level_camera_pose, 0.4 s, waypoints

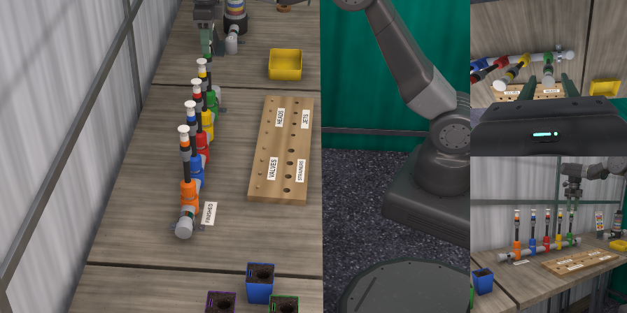R -84 820 1502, 0 100 0, 10 0 99, 50. Base. Camera 1063, -1 62 78, 100 1 0
R479705626500600500510500599050 B500500500

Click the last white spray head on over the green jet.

R486697625500600500510500599050
